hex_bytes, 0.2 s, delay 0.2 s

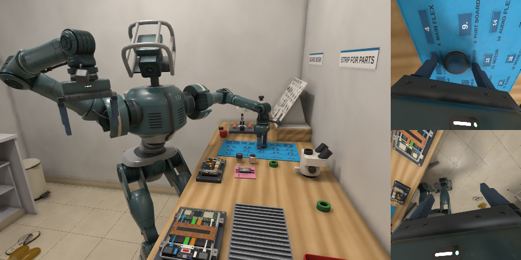R -283 152 587, 0 100 0, -81 0 -59, 110. L 358 467 1205, 0 100 0, -56 0 -83, 82. Base. Camera 484, -1 29 96, 100 5 0

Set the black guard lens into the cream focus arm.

80080080080080080000080080080080A8037FEA34800800800
